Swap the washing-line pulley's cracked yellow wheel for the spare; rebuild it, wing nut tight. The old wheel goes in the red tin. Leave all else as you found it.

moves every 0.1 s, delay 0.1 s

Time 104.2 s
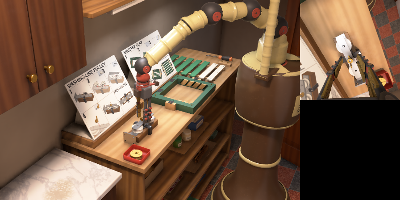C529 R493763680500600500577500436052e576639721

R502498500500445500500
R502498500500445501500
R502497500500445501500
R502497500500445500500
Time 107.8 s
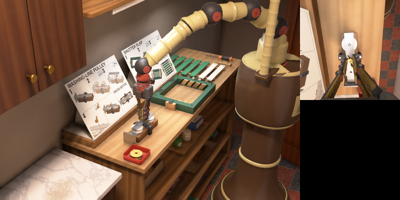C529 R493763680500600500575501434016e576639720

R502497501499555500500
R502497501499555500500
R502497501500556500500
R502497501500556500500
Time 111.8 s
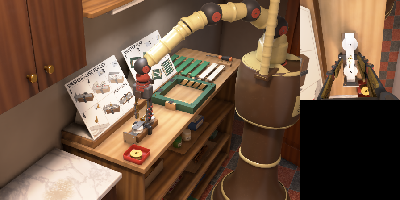C529 R493763680500600500596500472052e576639721

R502498500500445500500
R502498500500445500500
R502498500500445500500
R502498500500445500500
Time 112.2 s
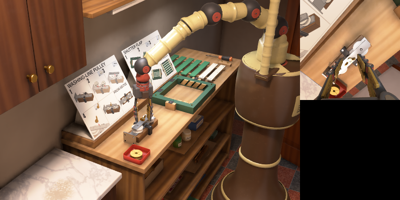C529 R493763680500600500586500551052e576640720

R502498500500445501500
R502497500499445501500
R503497500500447500460
R502498501500453500460
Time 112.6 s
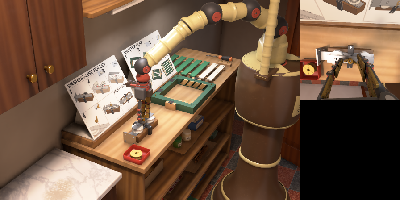C529 R493763680500600500521500598052e576639720

R502498500500462500460
R502498500500477500500
R502498500500490500500
R502498500500498500460
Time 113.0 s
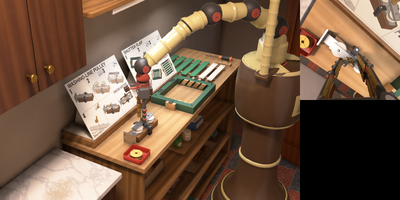C529 R494763680501600500474500597047e576640720

R502497501500500500460
R502497501500500501464
hold
hold
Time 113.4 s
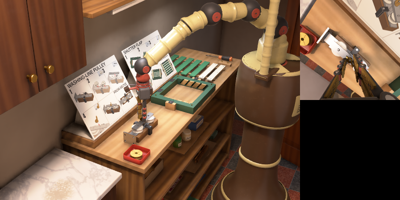C529 R494763680500600500473500596017e576639720

hold
hold
hold
R502497500
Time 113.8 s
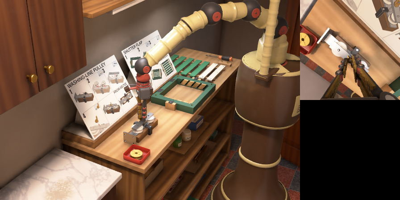C529 R494763680500600500473500596016e576639720

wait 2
R502497500500515500500
R502497500500531500500
R502497500500544500500
R502497500500551500500
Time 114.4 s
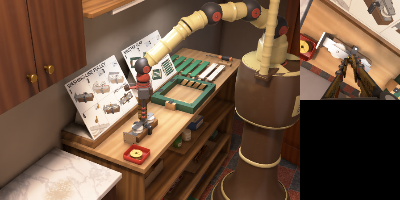C529 R494763680500600500504500600016e576639720

R501497500500554500500
R501497500500555500500
R501497500500556500500
R502497501500556500500
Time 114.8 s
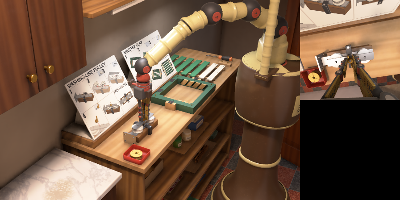C529 R493763680500600500575500566016e576639720

R502497501500555500500
R502497501500555500500
R502497501499556500500
R502497501499556500500
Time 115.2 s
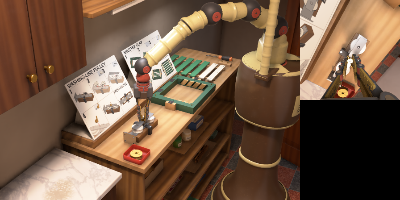C529 R493763680500600500600500490016e576639720

R502497501500555500500
R502497501500555500500
R502497501500556500500
R503497501500556500500
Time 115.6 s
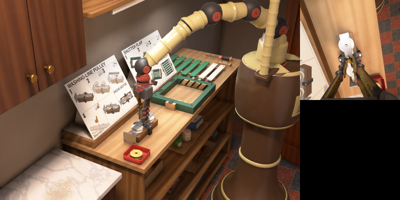C529 R493763680500600500560500420016e576639720

R503497501500555500500
R503497501500555500500
R503497501500555500500
R503497500500555500500
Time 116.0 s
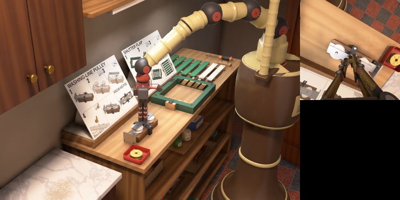C529 R493763681500600500482500402016e576639720

R503497500500556500500
R503497500499556500500
R503497500500555500500
R503497500500555500500
